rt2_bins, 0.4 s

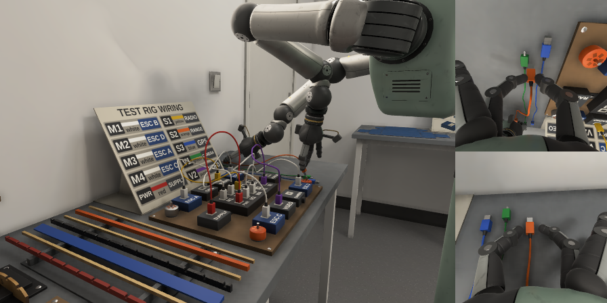R 702 66 25, 83 19 -53, 26 -96 6, 25, tips 0 -22 145, 23 102 129, 0 20 147, -23 103 129. L 362 35 57, 18 -3 -98, -26 96 -8, 10, tips 0 15 146, 23 -102 130, 0 -13 144, -23 -103 129. Base. Camera -169 903 317, 71 -67 -21, -69 -73 0

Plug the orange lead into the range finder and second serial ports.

0 129 128 120 128 128 128 205 128 128 128 128 128 128 128 128 128 128 128 128 128 128 128 128 128 128 255 128 128 128 128 128 128 128 128 128 128 128 128 128 128 128
